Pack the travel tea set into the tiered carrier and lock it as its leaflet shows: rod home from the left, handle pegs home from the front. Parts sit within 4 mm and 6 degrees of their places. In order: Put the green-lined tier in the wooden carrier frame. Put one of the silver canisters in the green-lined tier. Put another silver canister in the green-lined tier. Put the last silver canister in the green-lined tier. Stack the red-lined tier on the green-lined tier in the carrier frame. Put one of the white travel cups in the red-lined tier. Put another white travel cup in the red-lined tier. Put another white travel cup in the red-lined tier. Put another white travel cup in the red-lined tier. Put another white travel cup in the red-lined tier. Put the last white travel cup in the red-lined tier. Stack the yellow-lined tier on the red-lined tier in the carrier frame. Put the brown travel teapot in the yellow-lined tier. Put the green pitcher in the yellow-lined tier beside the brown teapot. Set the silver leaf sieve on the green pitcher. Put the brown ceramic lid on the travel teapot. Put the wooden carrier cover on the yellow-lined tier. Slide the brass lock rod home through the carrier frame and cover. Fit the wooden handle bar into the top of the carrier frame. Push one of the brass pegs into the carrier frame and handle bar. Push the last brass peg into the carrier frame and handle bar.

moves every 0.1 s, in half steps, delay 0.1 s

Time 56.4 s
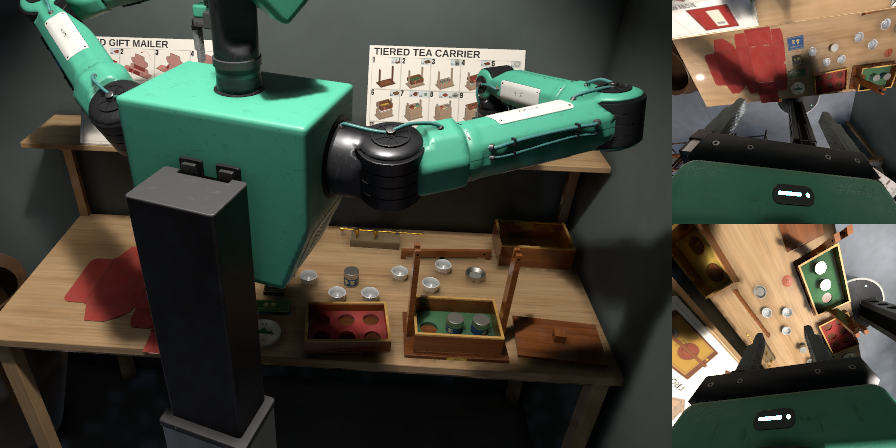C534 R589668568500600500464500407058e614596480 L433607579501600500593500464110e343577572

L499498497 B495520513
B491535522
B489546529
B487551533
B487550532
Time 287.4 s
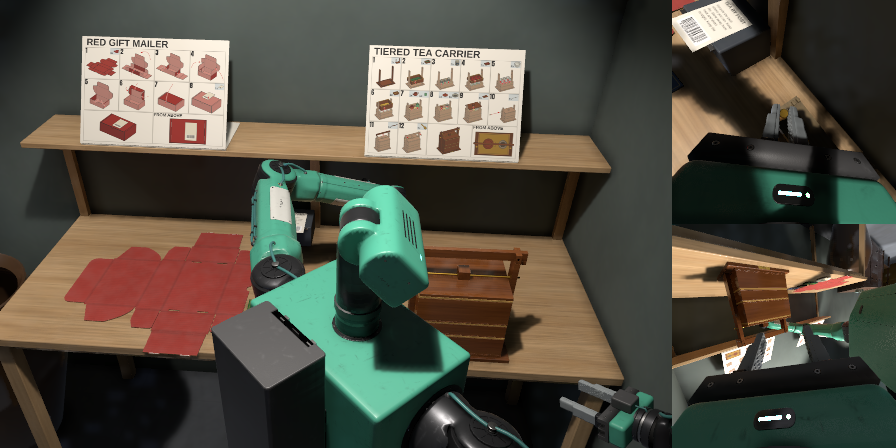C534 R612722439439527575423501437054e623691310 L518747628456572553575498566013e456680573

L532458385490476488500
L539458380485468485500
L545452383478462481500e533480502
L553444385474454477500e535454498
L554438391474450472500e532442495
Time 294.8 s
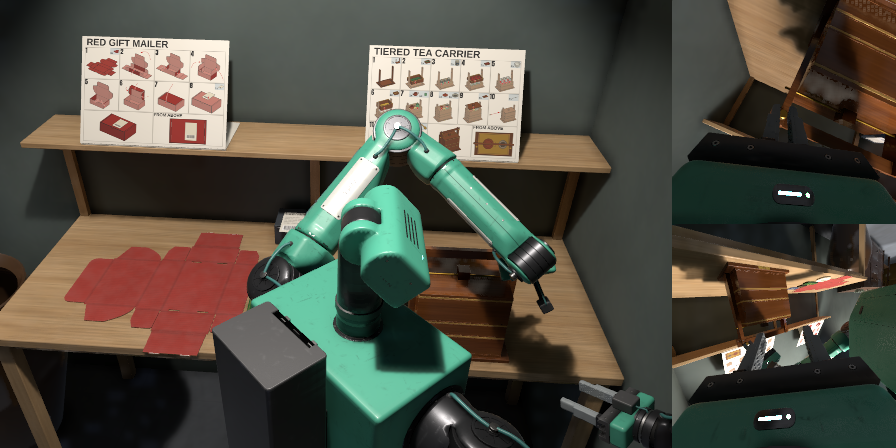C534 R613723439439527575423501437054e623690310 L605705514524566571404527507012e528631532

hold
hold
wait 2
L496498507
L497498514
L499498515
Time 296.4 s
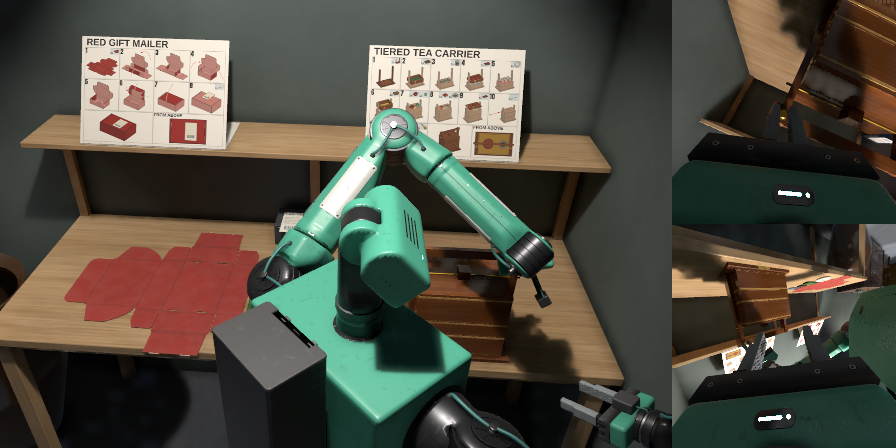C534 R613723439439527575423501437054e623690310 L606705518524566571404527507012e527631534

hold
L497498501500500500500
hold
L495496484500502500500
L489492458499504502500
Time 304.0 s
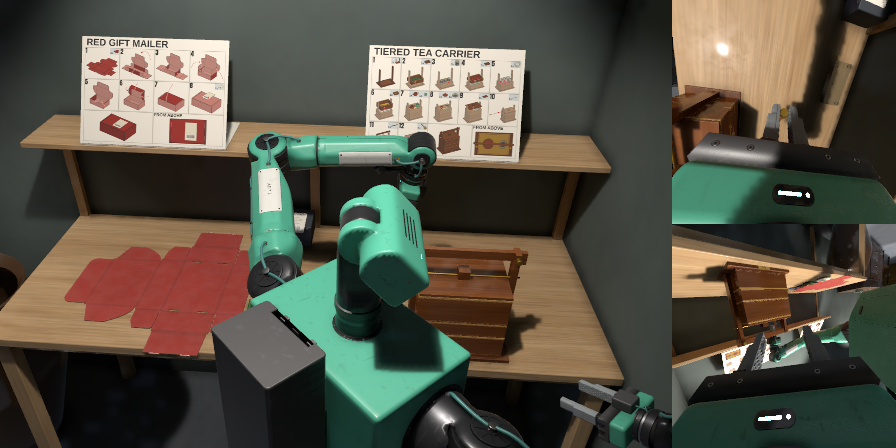C534 R613722439439527575423501437054e623690310 L541705570487597518495481598012e455660569

L523458385515452460500e506472492
L526460384512458461500e518466492
L529464382510462464500e537456490
L530468380507462465500e553448485
L529478377509458466500e572438480
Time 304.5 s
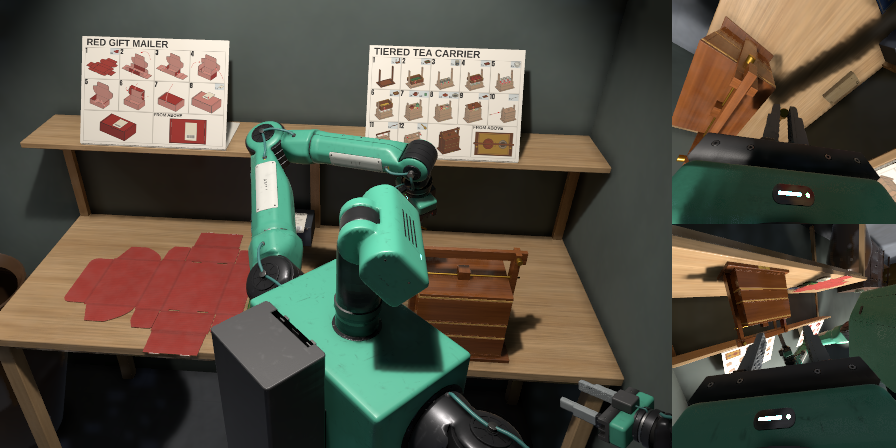C534 R612722439439527575423501437054e623690310 L548694539511595530450479584012e462649566

L522492383514450469500e594428469
L507516406523442478500e616420453
L489536431533436486500e633416435
L478546452540436494500e631396400
L471548464539440498500e624396374
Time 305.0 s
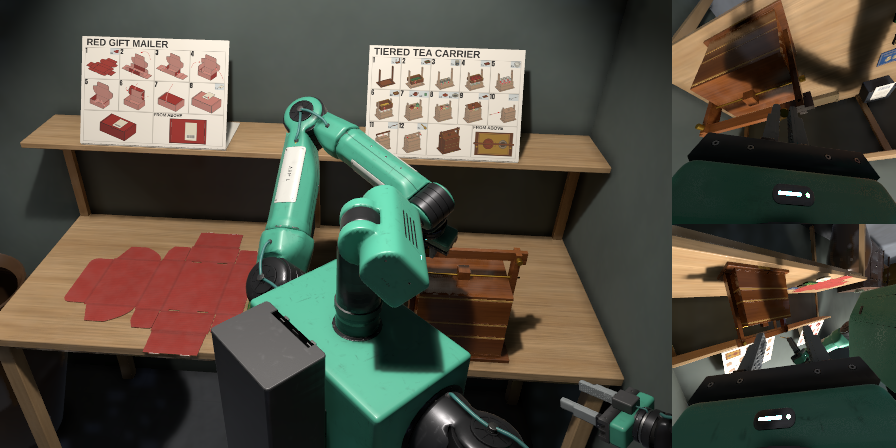C534 R613723439439527575423501437054e623690310 L549700513505580560410478537012e492626550

L473536474532452499500e600434395
L480526482522464498500e573464423
L488514493510480498500e539484457
hold
hold
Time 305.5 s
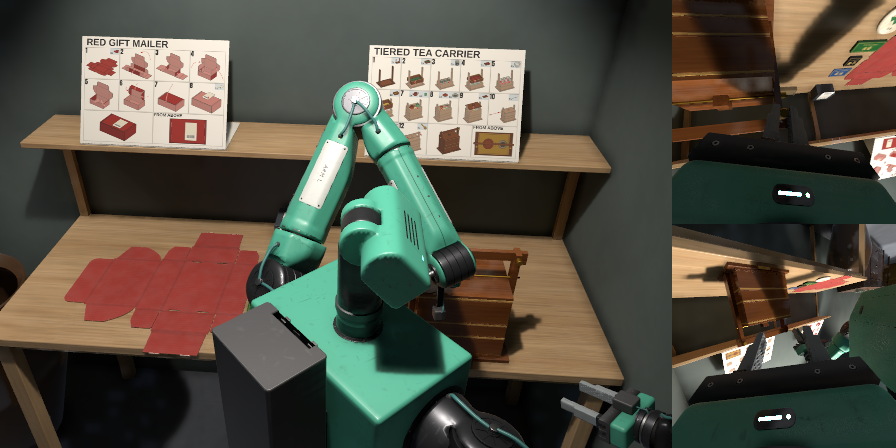C534 R613723439439527575423501437054e624690310 L546706509487568572404475507012e508615532

hold
hold
hold
hold
hold
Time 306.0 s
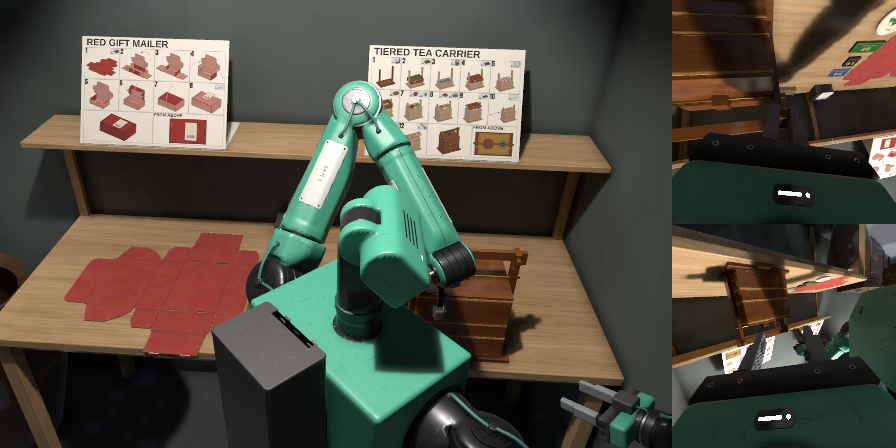C534 R613723439439527575423501437054e623690310 L546706509487568572404475507012e508616532

hold
L496500500
L495500502
L495500502
hold
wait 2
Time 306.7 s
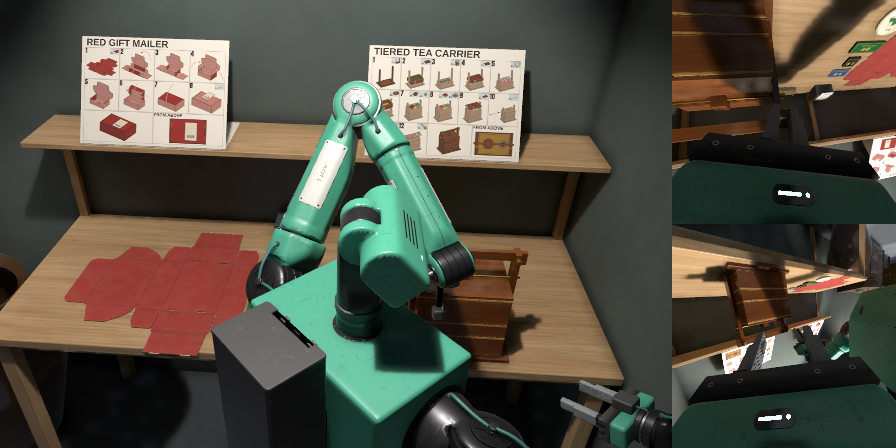C534 R613723439439527575423501437054e623690310 L545706510487568572404475507012e508616533

L497498510500498500500
L495496518
L496496520501498498500
L497496519
hold
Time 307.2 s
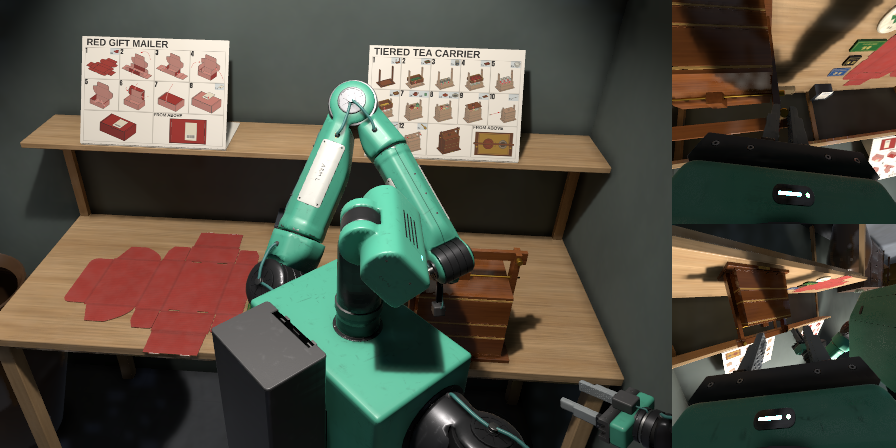C534 R613722439439527575423501437054e623690310 L545705514487568572403475506012e505616535

hold
hold
hold
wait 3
L498500504
L498498508
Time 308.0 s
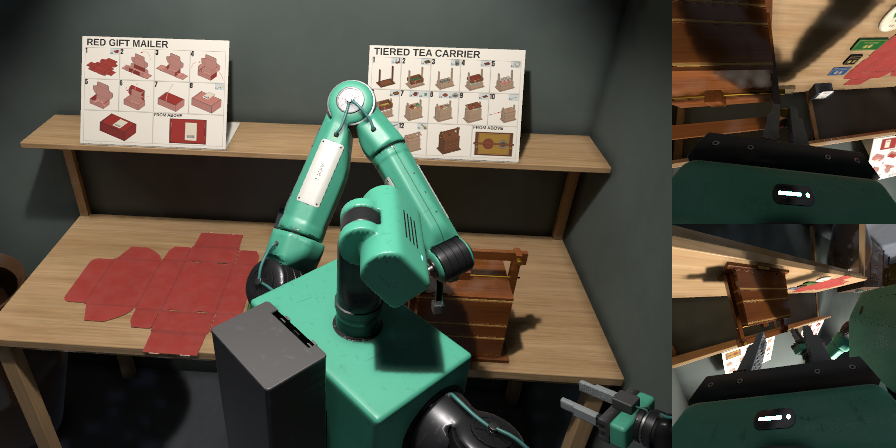C534 R613723439439527575423501437054e623690310 L545705514487568572403475506012e505616535

L497498510
L498498508500498500500
L497500505
hold
hold
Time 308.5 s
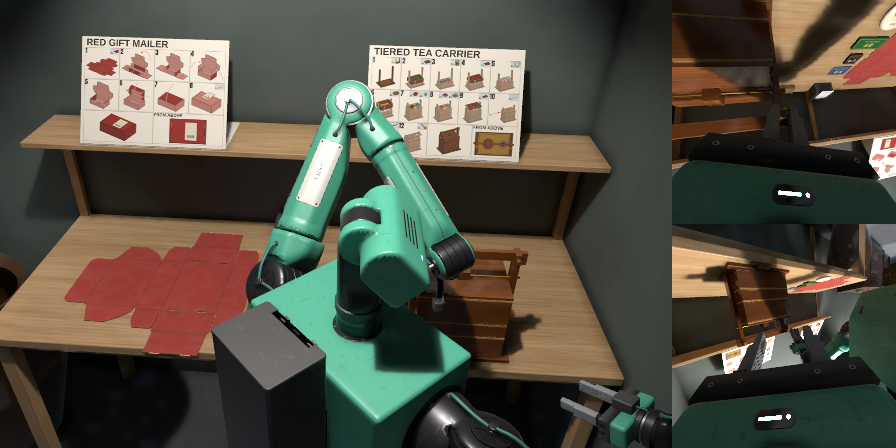C534 R613723439439527575423501437054e623690310 L545705515486568572403475505012e504617536

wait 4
L497498505
L499498511
L500498513
L498498512
hold
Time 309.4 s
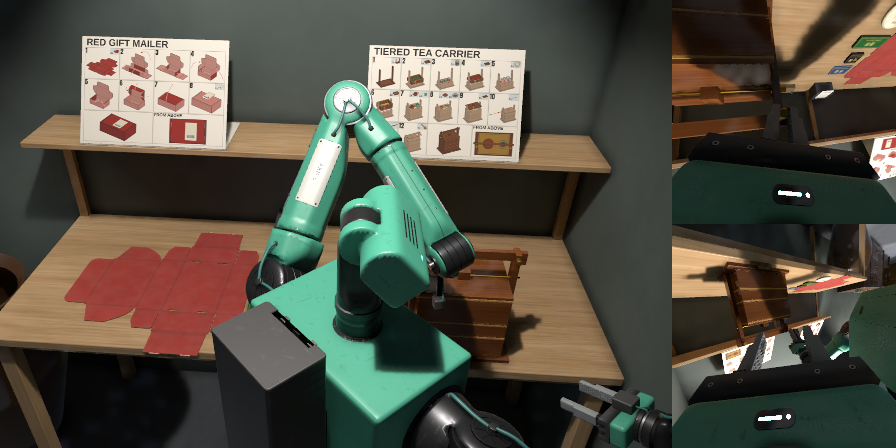C534 R613723439439527575423501437054e623690310 L546705518486568572403475505012e503617538

hold
hold
L499498506
L500498513
L498500517
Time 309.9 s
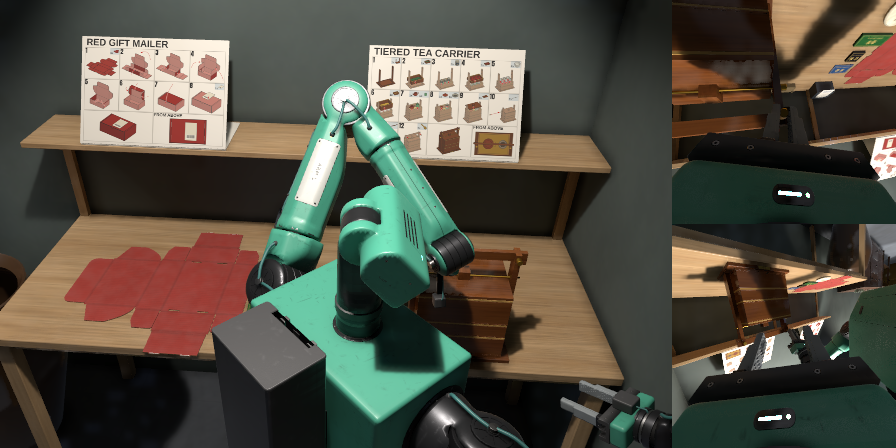C534 R613723439439527575423501437054e623690310 L546705520486568572403475505012e502618539

L497500514
hold
L496498503
L497498501
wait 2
L498500508
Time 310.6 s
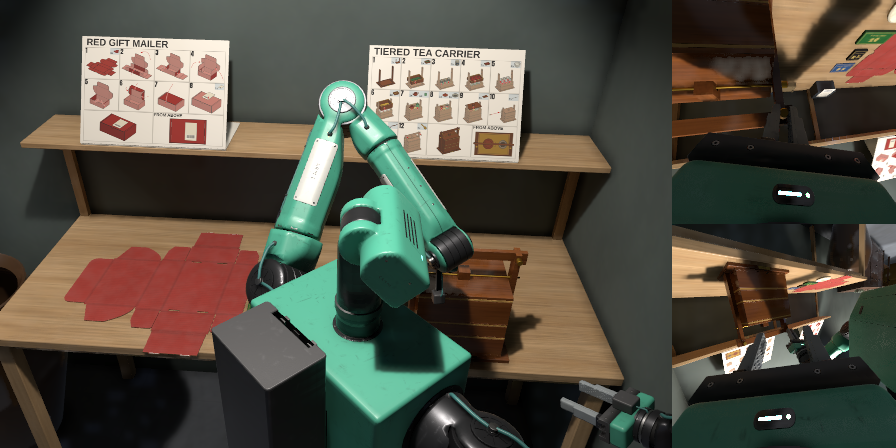C534 R613723439439527575423501437054e623690310 L546705521486568572403475505012e500618540

L499500515
L498498517
L498498512
hold
L498498504
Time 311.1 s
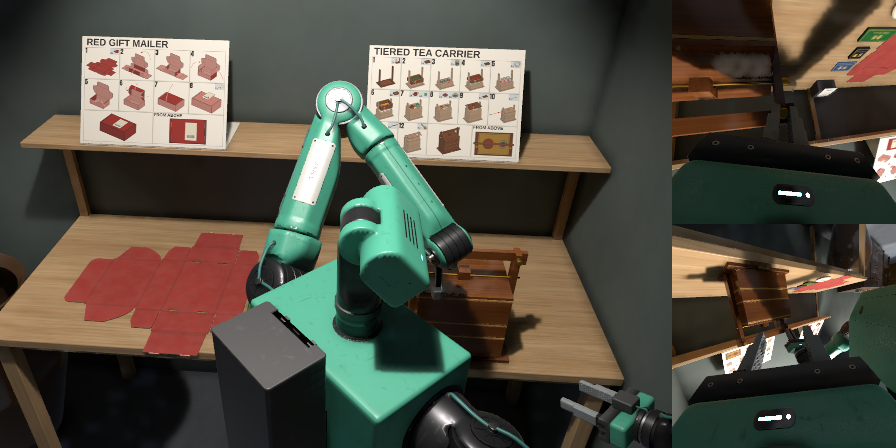C534 R613722439439527575423501437054e623690310 L546705524486568572403475505012e498619541

hold
hold
hold
hold
hold
L497500501500500500500
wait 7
L497498501500500500520
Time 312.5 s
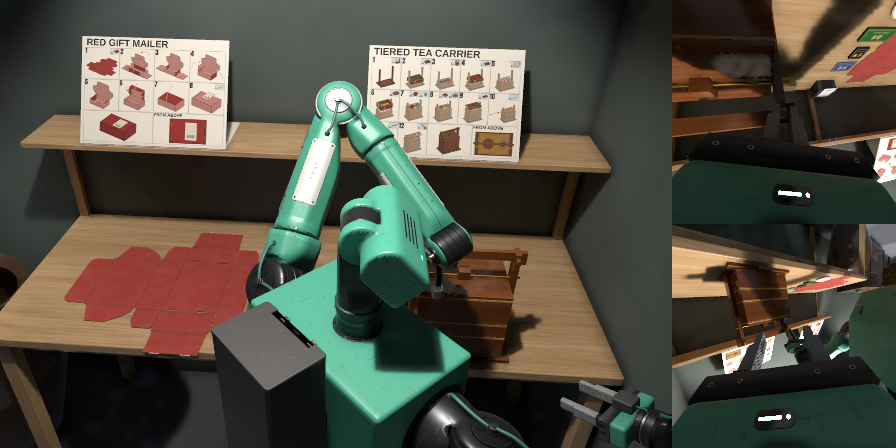C534 R613723439439527575423501437054e623690310 L546705524486568572403475505012e498619542

hold
hold
hold
L496496495
L496482482
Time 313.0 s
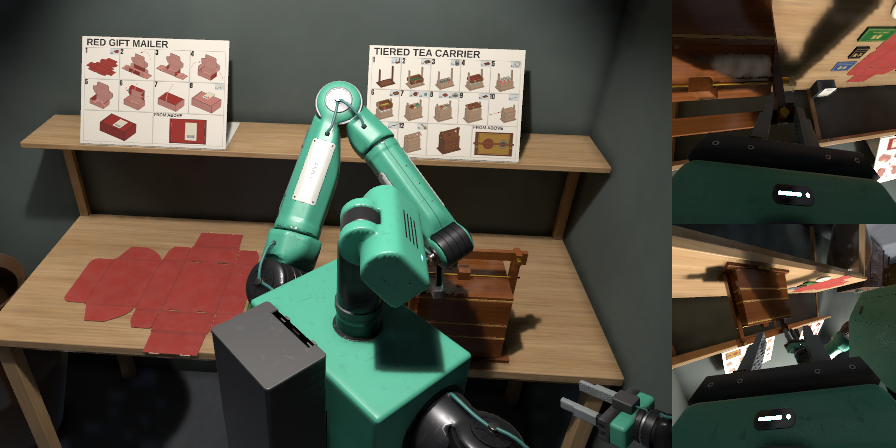C534 R613723439439527575423501437054e623690310 L546705524486568572403474505032e498619541

L497466464
L497456446501502498500e507460454
L500456432e510444426
L507466420e527452419
L512480418e543472432
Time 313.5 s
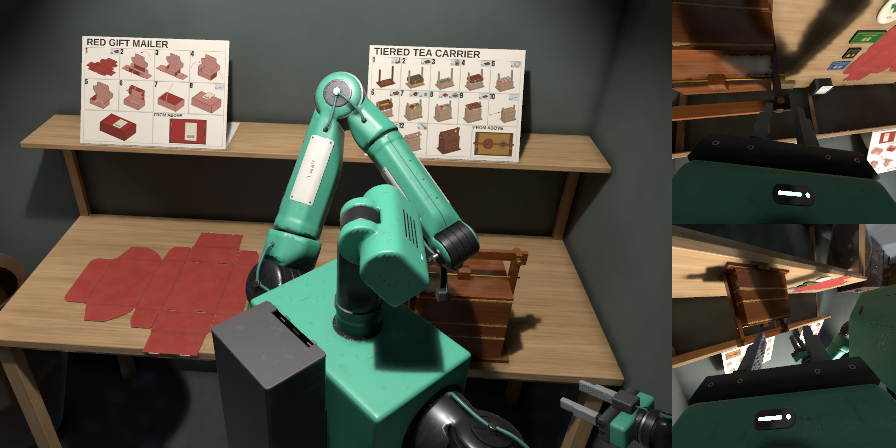C534 R613722439439527575423501437054e623690310 L547695506487568573403475506032e501608527

L512490436e540488451
L506496455
L500498479
hold
L497500501
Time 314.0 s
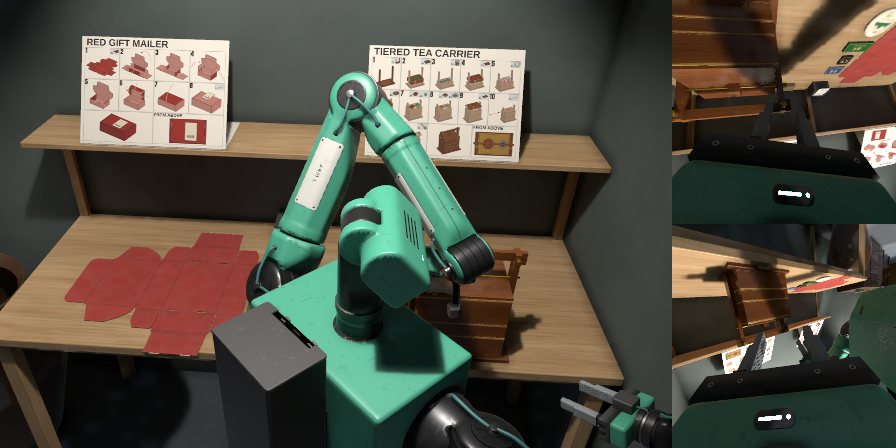C534 R613722439439527575423501437054e624690310 L549694498487568572403475505032e507606519

hold
hold
hold
hold
hold
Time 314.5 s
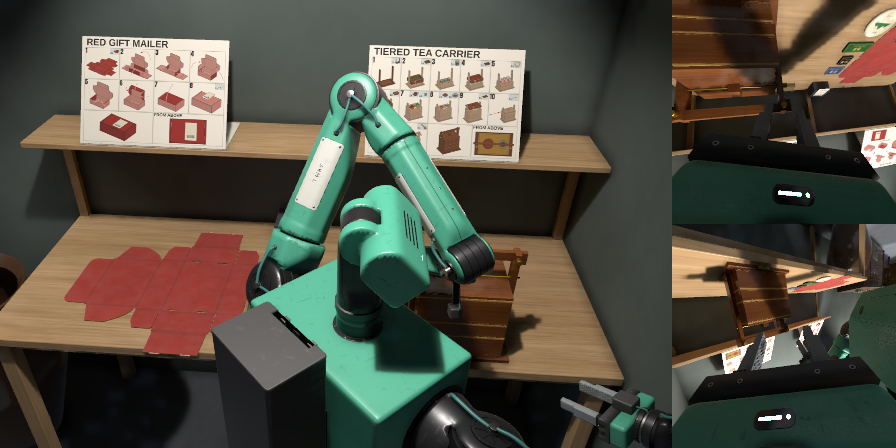C534 R613723439439527575423501437054e623690310 L549694498486568572403475506032e507606519

hold
hold
hold
hold
hold
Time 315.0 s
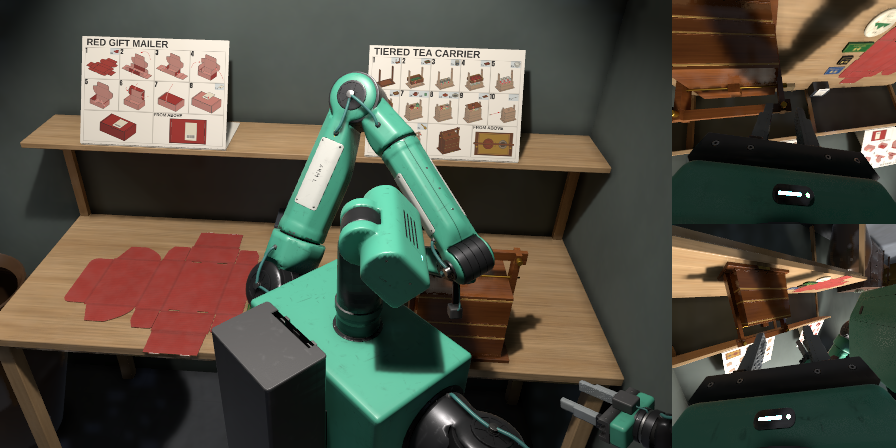C534 R613723439439527575423501437054e623690310 L549694498486568572403475506032e507606519

done
